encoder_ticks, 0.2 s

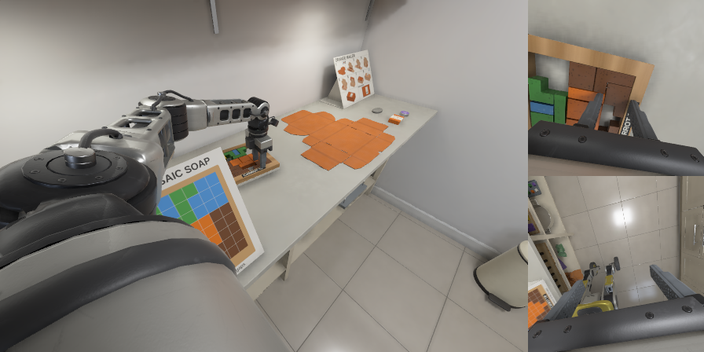R joints -17 136 40 104 -45 91 -142, 366 -255 393, 0 0 -100, 0 -100 0, 110. L joints 68 64 -79 62 -94 76 -12, 469 517 47, 1 0 -100, -15 -99 0, 44. Torso joints 480. Base. Head 49 42. Camera 95 63 500, 49 56 -67, 75 -66 0
1850,3591,2502,3234,1539,3088,434,110,2819,2779,1144,2749,979,2916,1913,44,480,0,0,2048,2602,2527

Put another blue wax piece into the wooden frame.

1851,3591,2502,3235,1539,3088,434,110,2857,2800,1156,2781,973,2967,1913,30,480,0,0,2048,2601,2527
